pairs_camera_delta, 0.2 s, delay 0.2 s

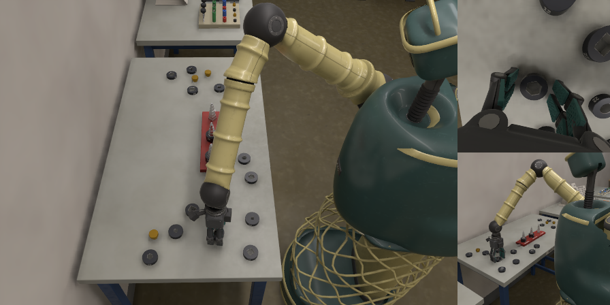R -41 265 1248, 0 65 76, 10 -76 64, 66. Base. Camera 1153, 1 -64 -77

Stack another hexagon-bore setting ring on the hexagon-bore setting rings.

position x=+1 y=+2 z=+3 rotation rx=+0.0 ry=-0.1 rz=+0.1 | base forward=+0 left=+0 turn_left=+0.0
